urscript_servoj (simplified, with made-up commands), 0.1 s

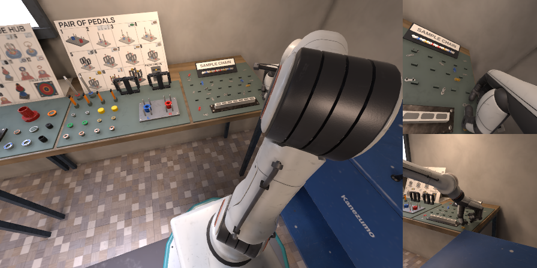R joints 46 2 111 12 36 -37, 506 -387 5, 5 3 -100, 84 -54 3, 4, tips 24 48 155, 25 85 157, 9 62 105, -14 57 93, -31 55 84. Torso joints 251. Base. Camera 12 109 510, 59 -21 -78, -36 -93 -1
servoj([0.8111, 0.0415, 1.9304, 0.2093, 0.6201, -0.6497])
rq_move(247)
set_thumb([0.024, 0.048, 0.155])
set_index([0.025, 0.085, 0.157])
set_middle([0.009, 0.062, 0.105])
set_ring([-0.014, 0.057, 0.093])
set_little([-0.031, 0.055, 0.084])
set_torso([0.251])
set_base([0.000, 0.000, 0.0000])

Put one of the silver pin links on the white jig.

servoj([0.8113, 0.0423, 1.9343, 0.2156, 0.6145, -0.6518])
rq_move(248)
set_thumb([0.024, 0.049, 0.155])
set_little([-0.030, 0.056, 0.084])
